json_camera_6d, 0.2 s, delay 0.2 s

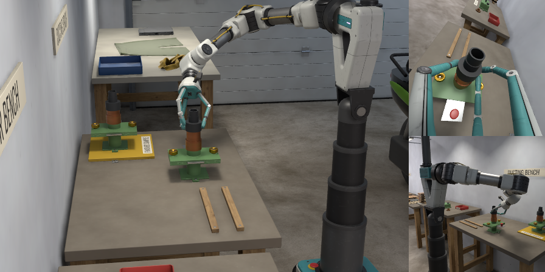R -61 -38 2220, -5 81 -58, -100 1 9, 42, tips 0 -54 201, 13 7 199, -10 9 199. Camera 1707, 0 -94 -33
{"arm": {"position": [-0.061, -0.038, 2.220], "rotation": [-0.079, -0.586, -0.806, -0.996, 0.006, 0.093], "gripper": 0.042, "thumb": [0.000, -0.054, 0.201], "index": [0.013, 0.007, 0.199], "middle": [-0.010, 0.009, 0.199]}}

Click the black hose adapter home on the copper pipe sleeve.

{"arm": {"position": [-0.061, -0.038, 2.220], "rotation": [-0.077, -0.586, -0.807, -0.996, 0.004, 0.092], "gripper": 0.075, "thumb": [0.000, -0.077, 0.201], "index": [0.026, 0.014, 0.198], "middle": [-0.022, 0.016, 0.198]}}
